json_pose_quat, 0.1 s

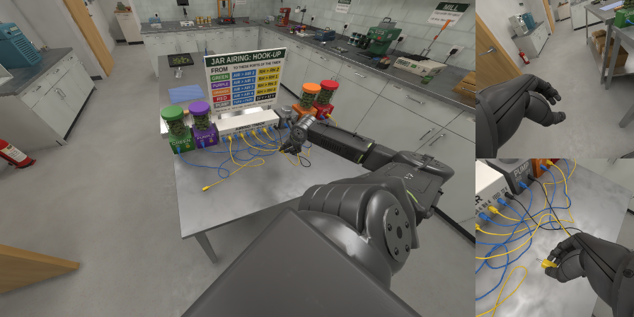R 358 -566 134, 48 32 -82, -24 -85 -47, 9, tips 13 28 104, 20 50 105, 4 50 105, -8 36 47, -18 35 42. L 335 399 141, 4 -37 -93, -100 -9 0, 21, tips 12 -22 105, 20 -56 106, 5 -56 105, -8 -34 56, -18 -33 50. Base. Head -42 48. Camera 108 -58 661, 50 -45 -74, -67 -74 0
{"right": {"position": [0.358, -0.566, 0.134], "rotation": [0.212, -0.936, 0.177, -0.217], "gripper": 0.009, "thumb": [0.013, 0.028, 0.104], "index": [0.020, 0.050, 0.105], "middle": [0.004, 0.050, 0.105], "ring": [-0.008, 0.036, 0.047], "little": [-0.018, 0.035, 0.042]}, "left": {"position": [0.335, 0.399, 0.141], "rotation": [0.127, 0.723, -0.664, 0.141], "gripper": 0.021, "thumb": [0.012, -0.022, 0.105], "index": [0.020, -0.056, 0.106], "middle": [0.005, -0.056, 0.105], "ring": [-0.008, -0.034, 0.056], "little": [-0.018, -0.033, 0.050]}, "base": [0.000, 0.000, 0.000], "head": [-0.735, 0.838]}

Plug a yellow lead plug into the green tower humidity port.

{"right": {"position": [0.360, -0.565, 0.134], "rotation": [0.211, -0.936, 0.178, -0.217], "gripper": 0.000, "thumb": [0.016, 0.048, 0.097], "index": [0.018, 0.039, 0.101], "middle": [0.004, 0.041, 0.100], "little": [-0.018, 0.034, 0.043]}, "left": {"position": [0.336, 0.400, 0.140], "rotation": [0.128, 0.723, -0.664, 0.142], "index": [0.019, -0.056, 0.106], "ring": [-0.008, -0.034, 0.055], "little": [-0.017, -0.033, 0.049]}, "base": [0.036, 0.041, 0.106]}
